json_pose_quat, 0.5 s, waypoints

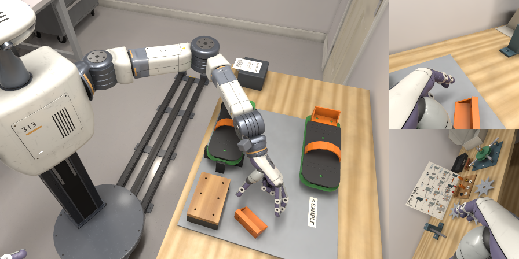R 484 -255 328, 64 74 -20, 69 -67 -29, 96, tips 15 -12 123, 21 106 124, 4 106 125, -13 107 122, -28 104 102. L 662 271 101, 10 -56 -82, -97 -25 4, 96, tips 15 12 123, 24 -106 124, 6 -106 125, -10 -40 66, -22 -39 59. Base. Camera 788 -139 880, -43 48 -76, 75 66 -1
{"right": {"position": [0.484, -0.255, 0.328], "rotation": [0.348, -0.745, -0.214, -0.528], "gripper": 0.096, "thumb": [0.015, -0.012, 0.123], "index": [0.021, 0.106, 0.124], "middle": [0.004, 0.106, 0.125], "ring": [-0.013, 0.107, 0.122], "little": [-0.028, 0.104, 0.102]}, "left": {"position": [0.662, 0.271, 0.101], "rotation": [0.199, 0.757, -0.581, 0.221], "gripper": 0.096, "thumb": [0.015, 0.012, 0.123], "index": [0.024, -0.106, 0.124], "middle": [0.006, -0.106, 0.125], "ring": [-0.010, -0.040, 0.066], "little": [-0.022, -0.039, 0.059]}, "base": [0.000, 0.000, 0.000]}

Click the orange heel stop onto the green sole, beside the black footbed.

{"left": {"position": [0.668, 0.282, 0.091], "rotation": [0.241, 0.640, -0.697, 0.217], "index": [0.023, -0.105, 0.124], "little": [-0.021, -0.039, 0.059]}}
